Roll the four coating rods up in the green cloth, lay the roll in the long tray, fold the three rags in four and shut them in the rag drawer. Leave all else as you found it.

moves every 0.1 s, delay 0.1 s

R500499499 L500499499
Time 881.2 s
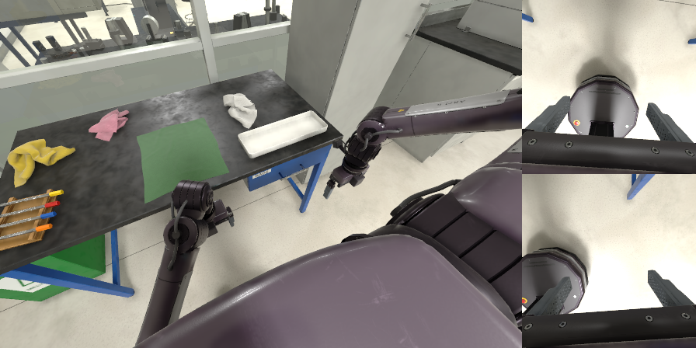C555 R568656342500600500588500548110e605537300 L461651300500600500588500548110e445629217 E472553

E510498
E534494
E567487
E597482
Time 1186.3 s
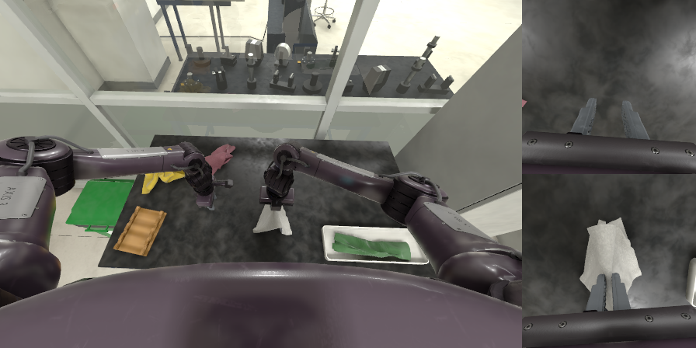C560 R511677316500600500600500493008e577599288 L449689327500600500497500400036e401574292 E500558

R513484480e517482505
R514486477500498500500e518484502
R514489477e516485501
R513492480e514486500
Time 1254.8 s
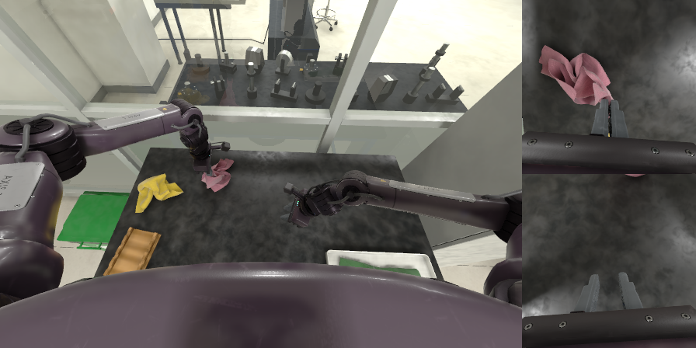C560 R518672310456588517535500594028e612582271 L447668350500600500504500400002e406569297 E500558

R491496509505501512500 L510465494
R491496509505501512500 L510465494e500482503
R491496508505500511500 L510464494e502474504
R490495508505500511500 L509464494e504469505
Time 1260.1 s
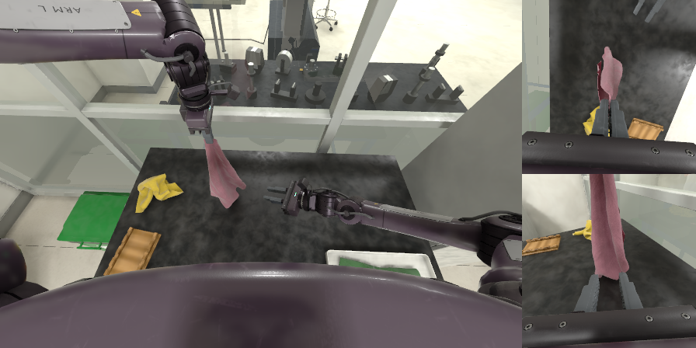C560 R502666326414537534537500593028e609593264 L460613343500600500504500400002e409523293 E500558

hold
hold
hold
hold
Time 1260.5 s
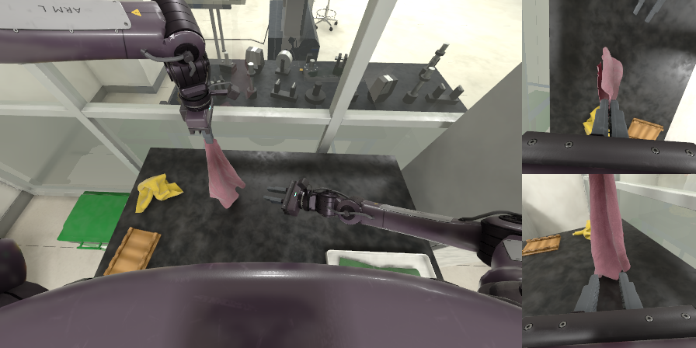C560 R502666326414537534537500593028e609593264 L460613343500600500504500400002e409523293 E500558

hold
hold
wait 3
L500499498500502500500
L500499498500504500500
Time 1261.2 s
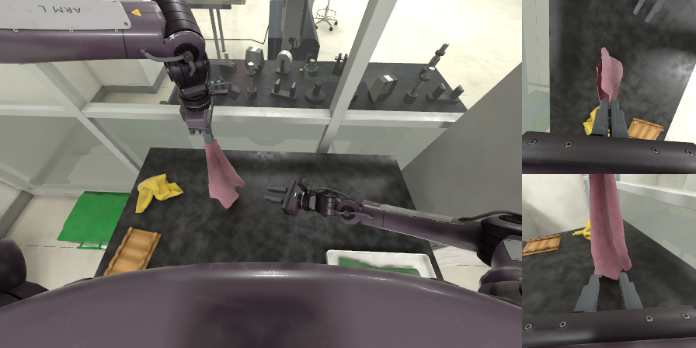C560 R502666326414537534537500593028e609593264 L460613343500600500504500400002e409523293 E500558

L499498498500508500500
L499497498500512500500
L500496499500516500500
L500497499500518500500
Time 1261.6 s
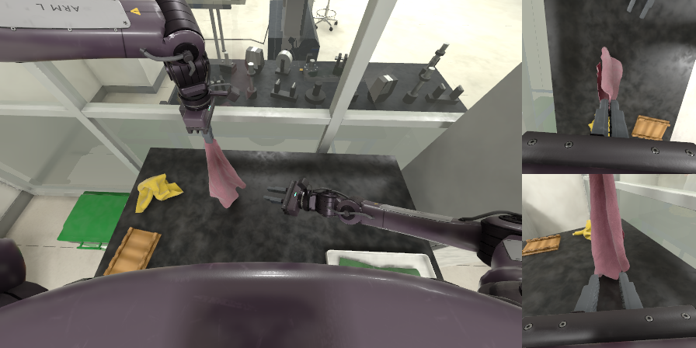C560 R502666326414537534537500593028e609593264 L460613343500600500492500400002e409522293 E500558

L499497498500518500500
L499496498500518500500
L499496499500518500500
L500496499500518499500e505493499
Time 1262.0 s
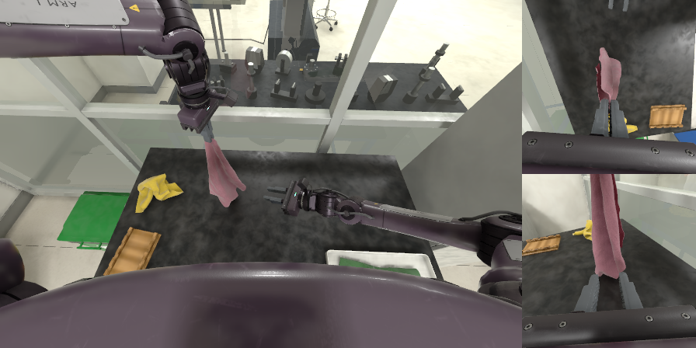C560 R502666326414537534537500593028e609593264 L460612343499600500465500406002e409520292 E500558

L500496498500517499500
L499495498500518500500
L499496498500518500500
L500496499500518500500
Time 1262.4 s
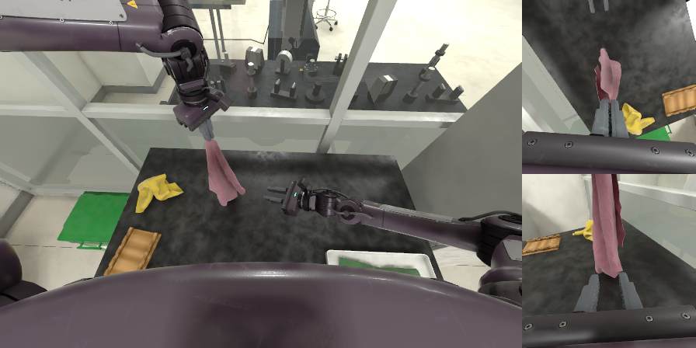C560 R502666326414537534537500593028e609593264 L460610343500600500440500420002e410518291 E500558

L500496499500518500500
L499496499501518500500
L499498498500518500500
L499499498500517500500
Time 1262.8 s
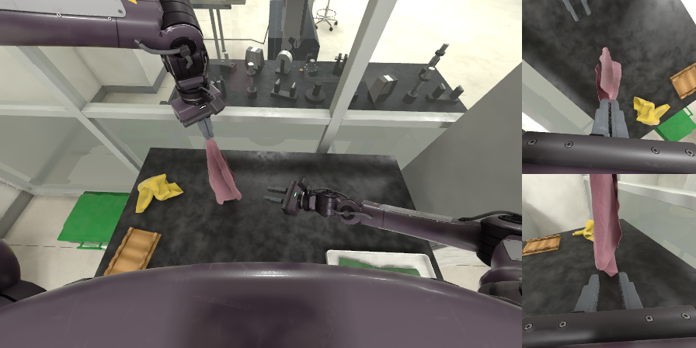C560 R502666326414537534537500593028e609593264 L460609343500600500420500440002e411516290 E500558

L500499499500517500500
L500499499500518500500
L499499499500518500500
L499499499500518500500e500503502
